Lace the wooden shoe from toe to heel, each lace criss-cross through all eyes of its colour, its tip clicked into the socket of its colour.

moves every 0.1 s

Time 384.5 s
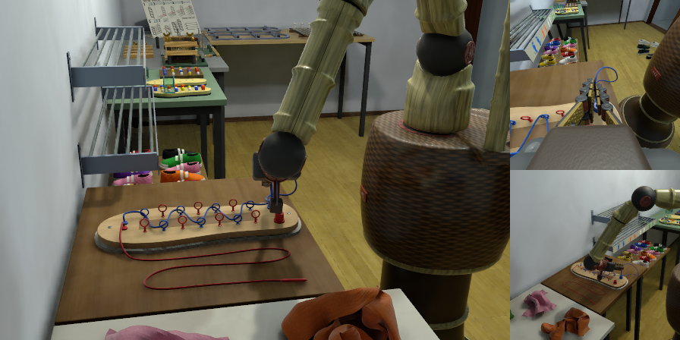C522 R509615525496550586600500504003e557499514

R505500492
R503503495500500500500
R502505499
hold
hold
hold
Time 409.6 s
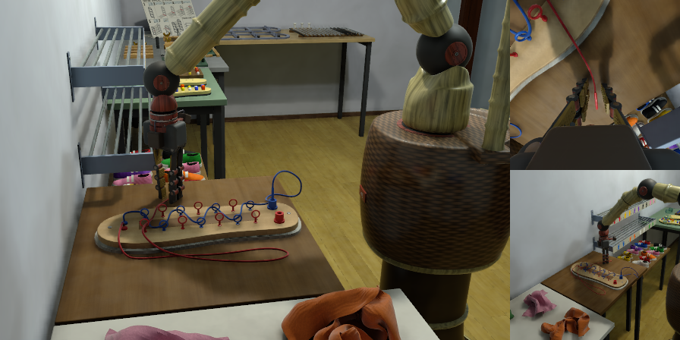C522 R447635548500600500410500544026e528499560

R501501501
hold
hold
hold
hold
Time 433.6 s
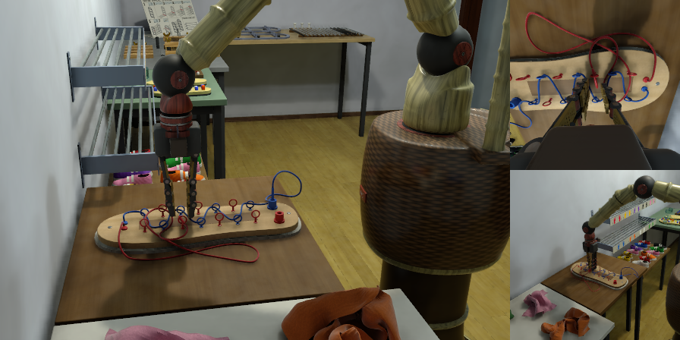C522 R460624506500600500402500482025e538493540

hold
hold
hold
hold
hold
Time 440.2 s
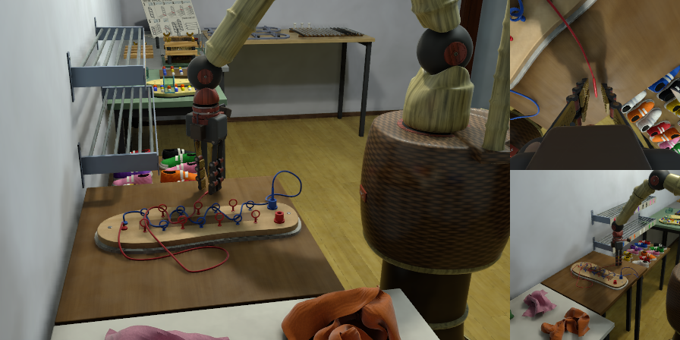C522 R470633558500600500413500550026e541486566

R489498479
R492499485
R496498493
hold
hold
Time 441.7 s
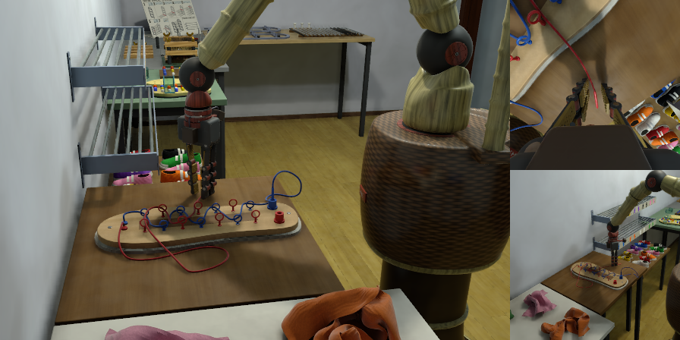C522 R466633552500600500413500550026e539488562

hold
hold
hold
hold
hold
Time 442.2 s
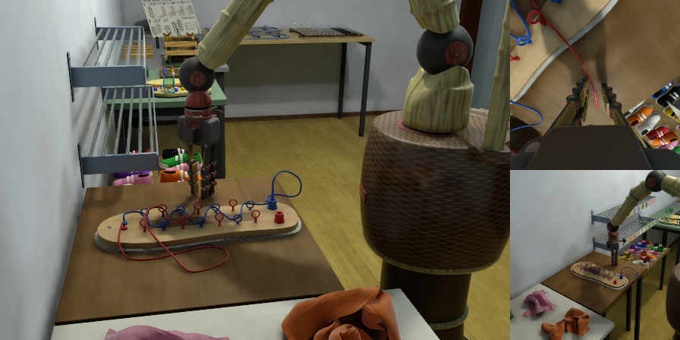C522 R466633552500600500413500550026e539488562

hold
hold
hold
hold
hold
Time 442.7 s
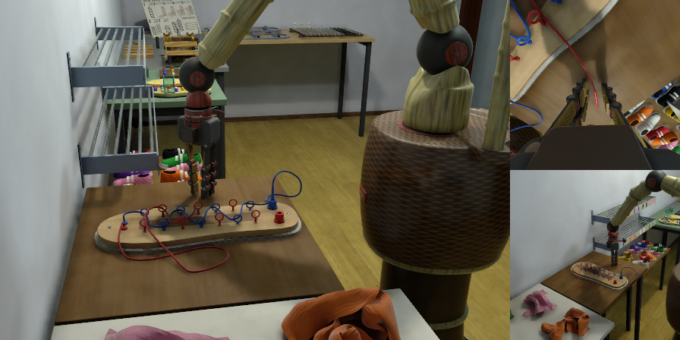C522 R466633552500600500413500550026e539488562

hold
hold
hold
hold
hold
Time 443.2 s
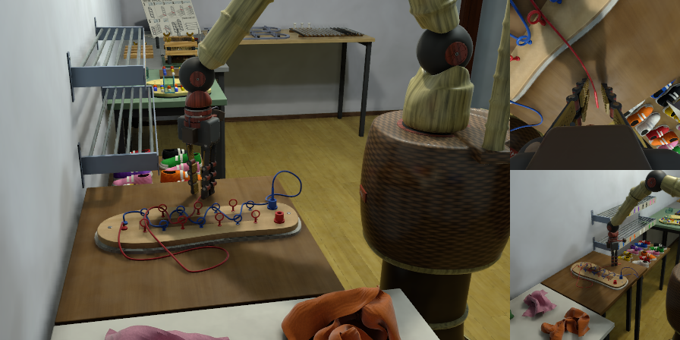C522 R466633552500600500413500550026e539488562

hold
hold
hold
hold
hold
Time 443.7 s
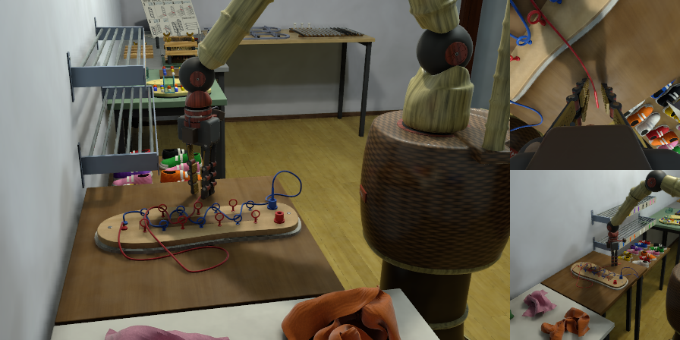C522 R466633552500600500413500550026e539488562

hold
hold
hold
hold
hold
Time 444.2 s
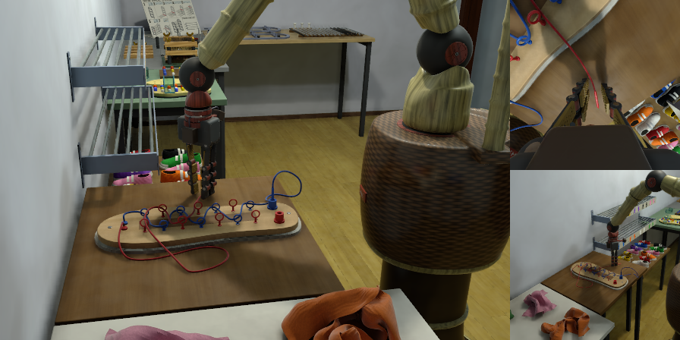C522 R466633552500600500413500550026e539488562

hold
hold
hold
hold
hold
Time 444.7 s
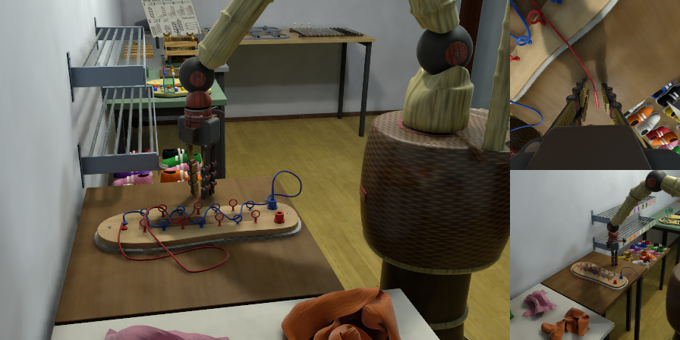C522 R466633552500600500413500550026e539488562

hold
hold
hold
hold
hold
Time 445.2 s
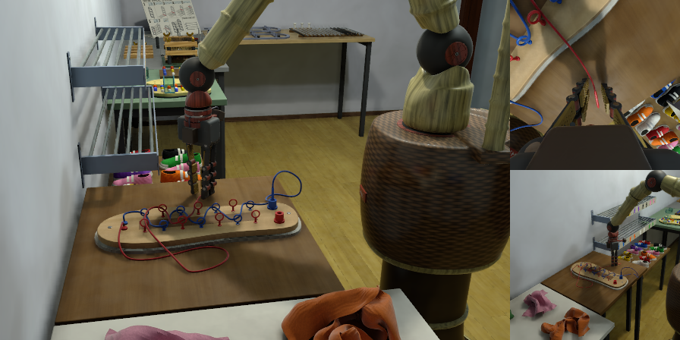C522 R466633552500600500413500550026e539488562

hold
hold
hold
hold
hold
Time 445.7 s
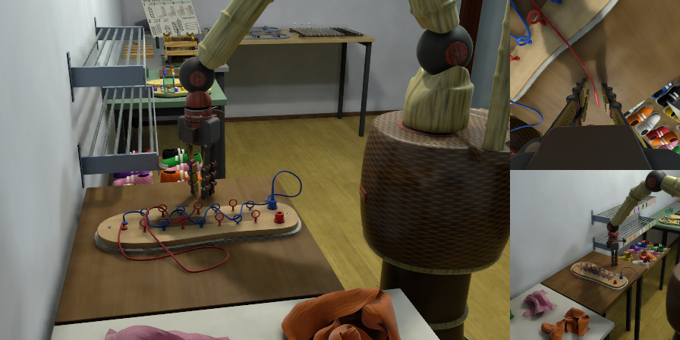C522 R466633552500600500413500550026e539488562

hold
hold
hold
hold
hold
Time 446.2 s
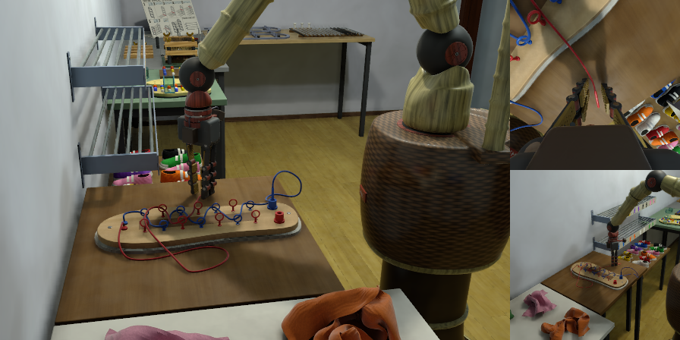C522 R466633552500600500413500550026e539488562

hold
hold
hold
hold
R502501501500496500500
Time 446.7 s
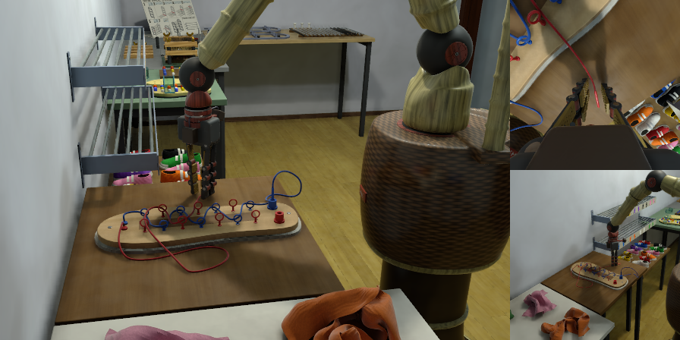C522 R466633552500600500413500550026e539488562

R502503500500491500500
R502505500500490500500
R501503500500491500500
R502501501500494500500
hold
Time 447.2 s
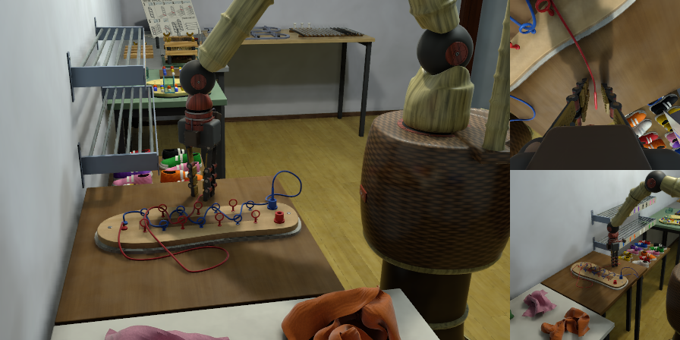C522 R467635552500600500407500537026e538489562

hold
hold
hold
hold
R502501501500500500490
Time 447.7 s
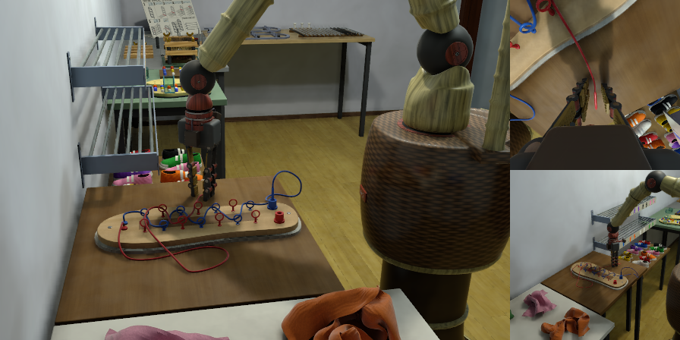C522 R467635552500600500407500537026e538489562

R502501501500500500490
R502501501500500500490
hold
hold
hold
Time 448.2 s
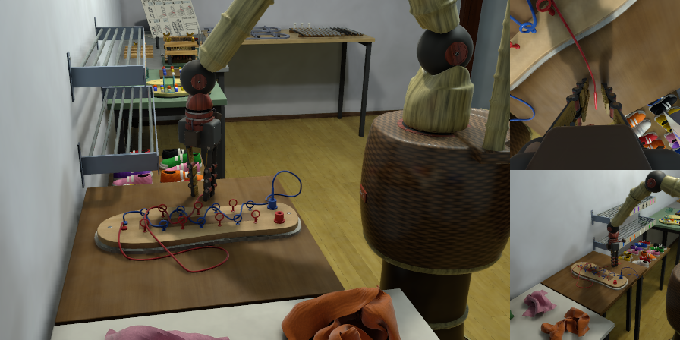C522 R467635552499600500407499537026e538489562

hold
hold
R501501501500501500479
hold
hold
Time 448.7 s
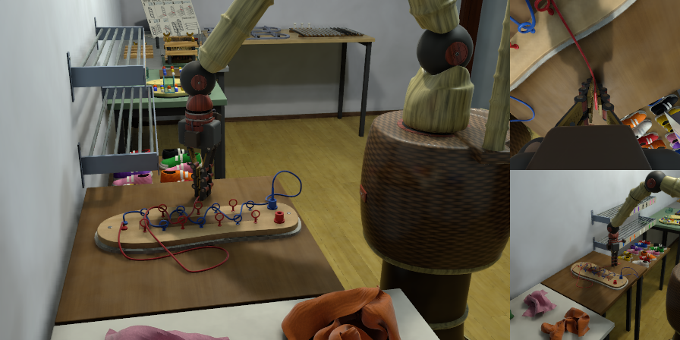C522 R467635552500600500407500537003e538489562

hold
hold
hold
R501495501
R501487500
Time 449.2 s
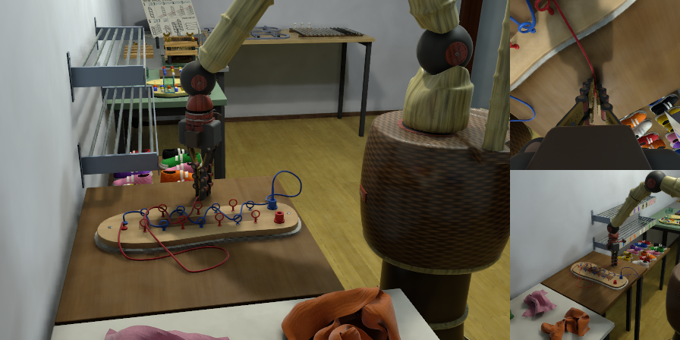C522 R467635552500600500407500538003e538489562

R500481500500503500500
R501481500500507500500
R501487499500516499500
R499492497500527500500
R498495495500537500500
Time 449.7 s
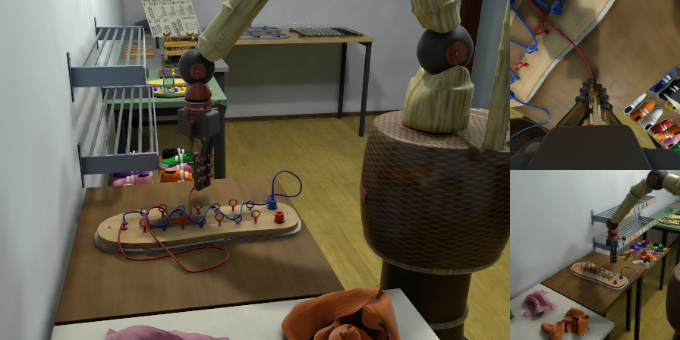C522 R466628551500600500421500562003e541486562

R499495495500543500500
R499494495500547500500
R499494495500548500500
R499495494500548500500
R498495494500549500500
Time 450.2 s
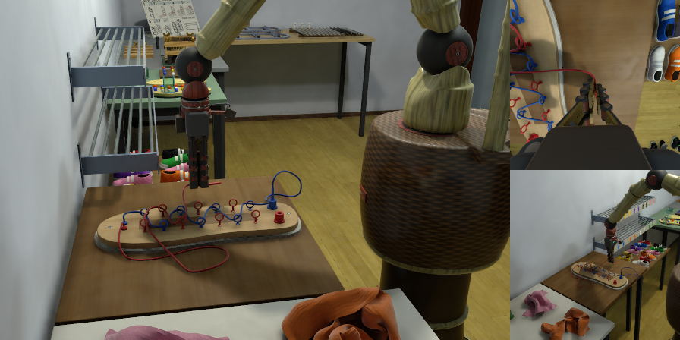C522 R465627547500600500490500600003e541485561

R498495494500549500500
R498494494500549500500
R499494494500548501500
R500495492500548501500
R501496489500548500500
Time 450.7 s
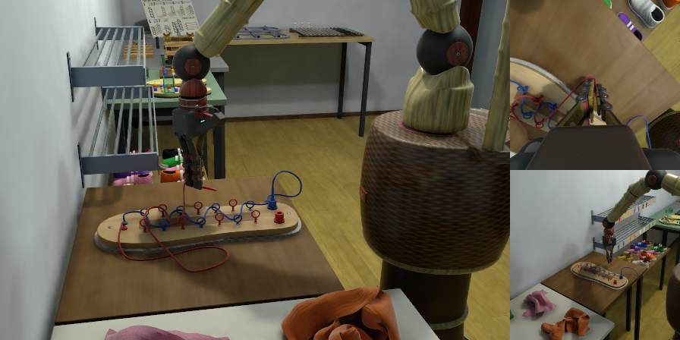C522 R464625544500600500567500574003e541485559

R501497484500548500500
R501498481500545500500
R502499480500539500500
R502499484500530500500
R502499489500521500500
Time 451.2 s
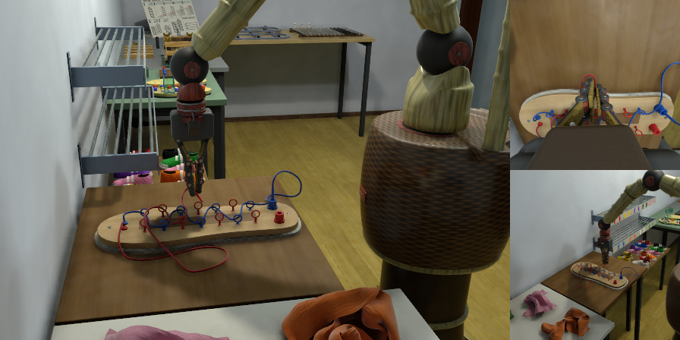C522 R465625534500600500599500517003e541486554

R502498495499513500500
hold
R501498501
hold
hold
hold
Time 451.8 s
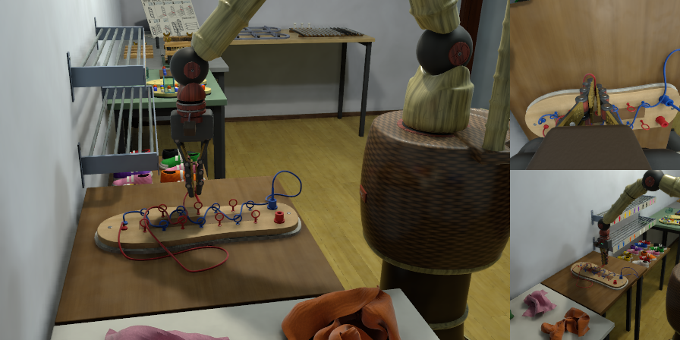C522 R465625533500600499600500509003e541486554

R500498497501501501500
R499499493
R500499488500501500500
R503500486
R505499485
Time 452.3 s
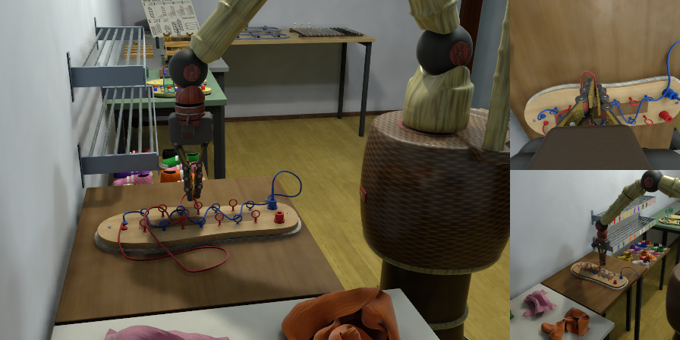C522 R465625528500600500600500508003e540486551

R506500486
R505499487
R504500490
R503499494
hold
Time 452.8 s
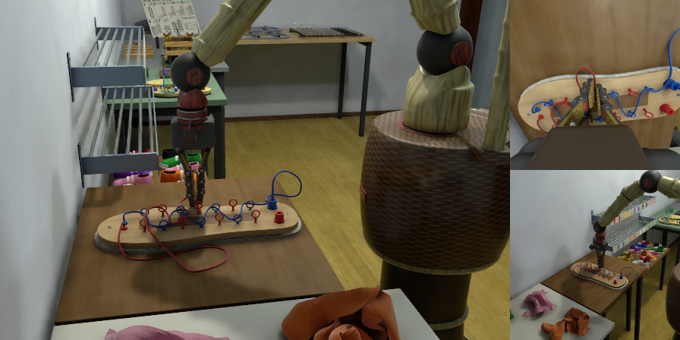C522 R466626523500600500600500507003e541487548

hold
hold
R501498501500500500519
hold
hold
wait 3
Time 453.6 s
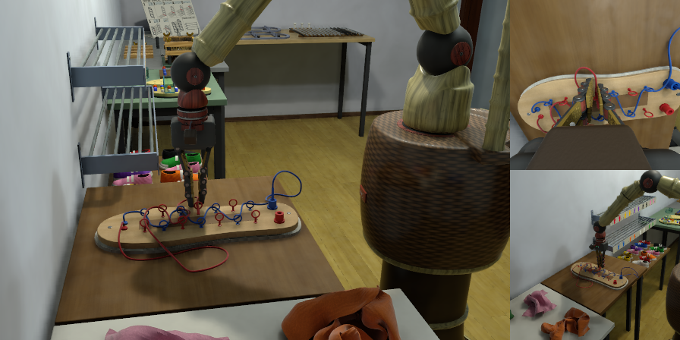C522 R467626523500600500600500507013e541487548

hold
hold
R501497501500498500500
R502495499500494500500
R502494496500492500500
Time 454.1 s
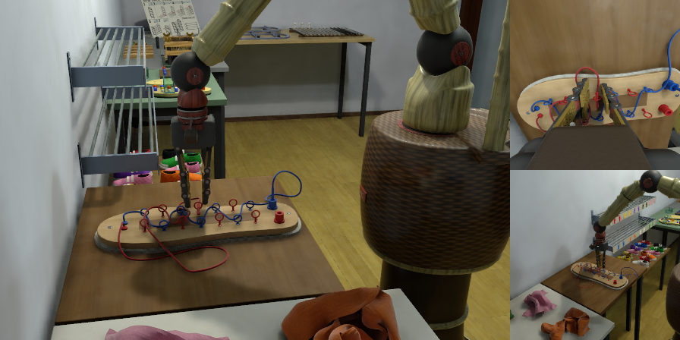C522 R467625523500600500599500511025e541487548

R503495492500493500500
R504497485500496500500
R506498477
R506498475
R505498479
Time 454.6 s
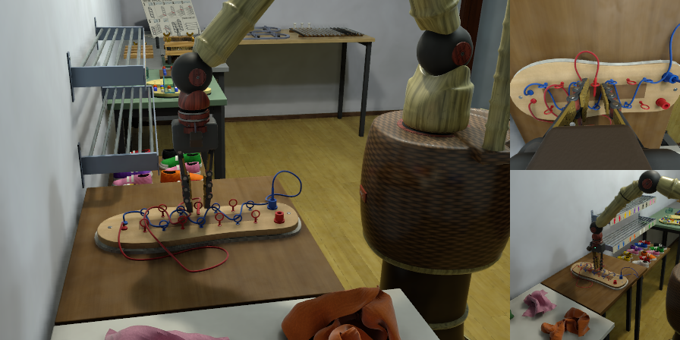C522 R468624514500600501598499517025e542487544

R503498488
Re502509499
hold
hold
R501498501
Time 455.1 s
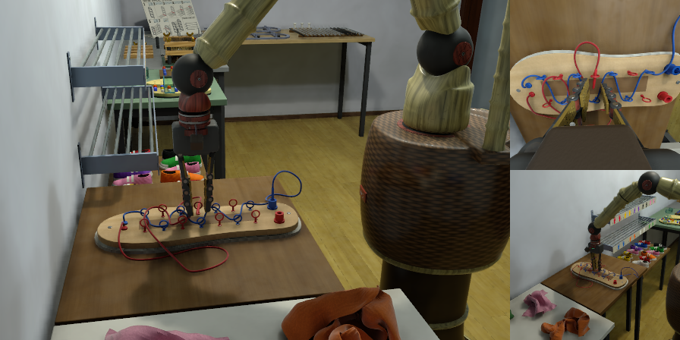C522 R469624511500600500599500517025e543488542

hold
hold
R500499500500506501488
R500501500500512501500
R499502500500514500500
R499504501500512500500
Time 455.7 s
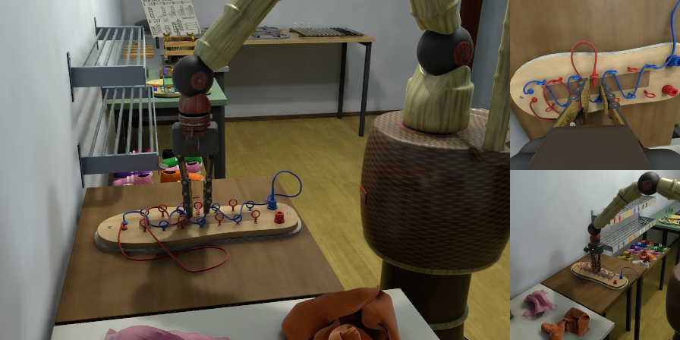C522 R469625510500600500600500505019e543489542

R499506501
R501509501
R501506501
hold
hold
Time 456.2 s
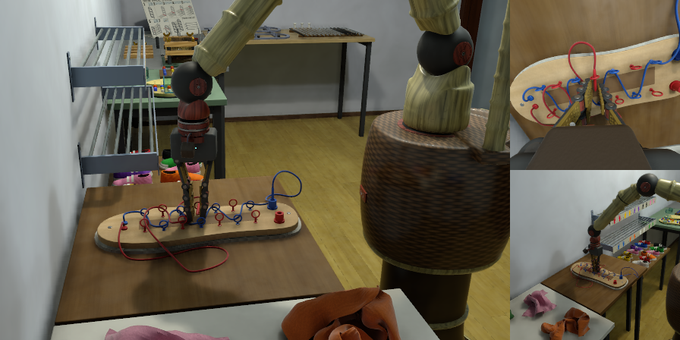C522 R468628510500600500600500499013e542490542

hold
R502501501500500500487
hold
hold
R502501501500500499500
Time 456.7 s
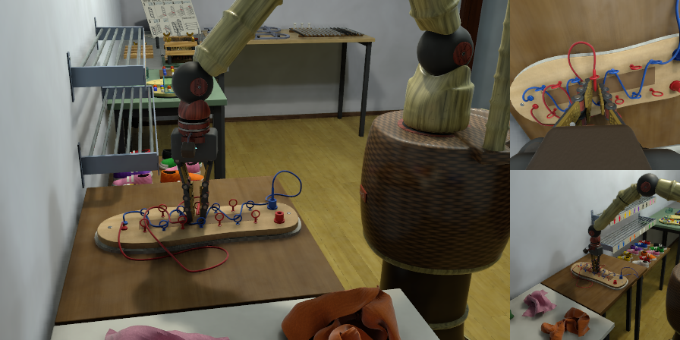C522 R468628510499600500600501499011e542490542

hold
hold
hold
R502499502
R502498501
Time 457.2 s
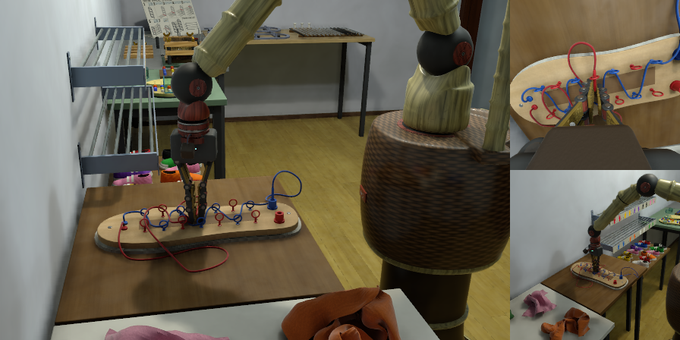C522 R468629510500600500600500499004e541491542

R502493499500497500500
R503486496500494500500
R503479494500492500500
R504478493500491500500
R506481490500492500500
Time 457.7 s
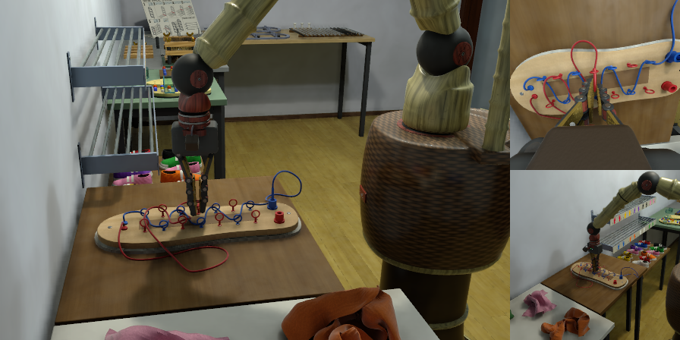C522 R469623508500600500600500509005e544487541

R509488486500492500500
R515495477500491500500
R520498470500490500500
R521502466500489500500
R519506467500487500500
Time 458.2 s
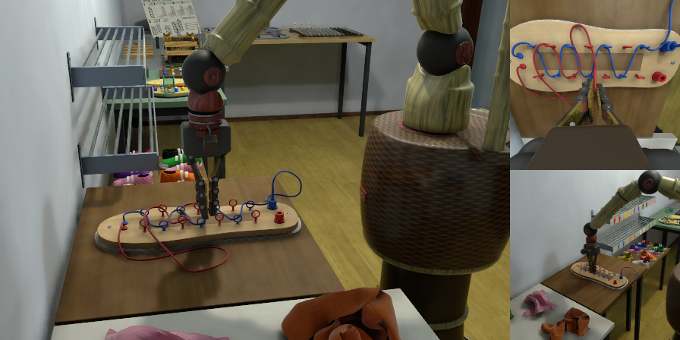C522 R476621495500600500597500525005e548486535

R517513464499484500500
R518518460499482500500
R521517460499482499500
R523511462499483500500
R526506467499483500500
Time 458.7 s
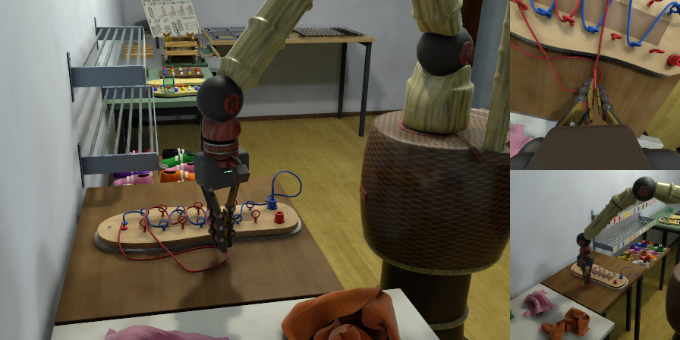C522 R485628476500600500585500552005e550492524

R527504469499484500500
R526504470499485500500
R523505471499486500500
R518504477500489500500
R513503485500492500500
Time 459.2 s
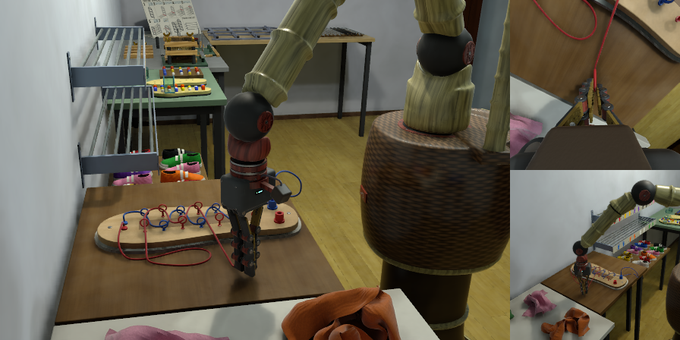C522 R497632460499600501570500572005e555494516

R507505495
R502507502499498499500
R500505504
hold
hold
